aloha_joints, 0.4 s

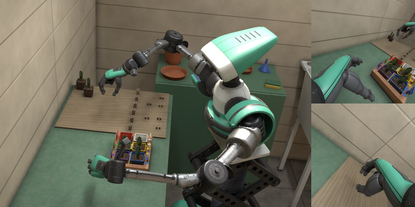R joints 129 66 -105 121 61 -76 73, 547 -246 1027, 17 -2 -98, 95 -25 18, 34, tips 15 23 125, 23 72 126, 6 71 125, -10 41 66, -21 40 59. L joints 82 43 -51 56 116 -85 -13, 606 217 984, -42 -55 -72, -79 61 -1, 96, tips 15 12 123, 21 -106 124, 4 -106 125, -13 -107 122, -28 -104 102. Torso joints 196. Base. Camera 775 1342 1964, -24 -82 -52, -97 23 7
[1.431, 0.744, -0.894, 0.975, 2.027, -1.481, -0.223, 1.00, 0.015, 0.012, 0.123, 0.021, -0.106, 0.124, 0.004, -0.106, 0.125, -0.013, -0.107, 0.122, -0.028, -0.104, 0.102, 2.249, 1.154, -1.831, 2.111, 1.068, -1.330, 1.274, 0.35, 0.015, 0.023, 0.125, 0.023, 0.072, 0.126, 0.006, 0.071, 0.125, -0.010, 0.041, 0.066, -0.021, 0.040, 0.059, 0.196, 0.000, 0.000, 0.000]

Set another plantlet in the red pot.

[1.431, 0.744, -0.894, 0.975, 2.027, -1.481, -0.224, 1.00, 0.015, 0.012, 0.123, 0.021, -0.106, 0.124, 0.004, -0.106, 0.125, -0.013, -0.107, 0.122, -0.028, -0.104, 0.102, 2.196, 1.295, -1.810, 1.948, 1.080, -1.203, 1.014, 0.35, 0.015, 0.023, 0.125, 0.023, 0.072, 0.126, 0.006, 0.070, 0.126, -0.010, 0.041, 0.065, -0.021, 0.040, 0.059, 0.196, 0.000, 0.000, 0.000]
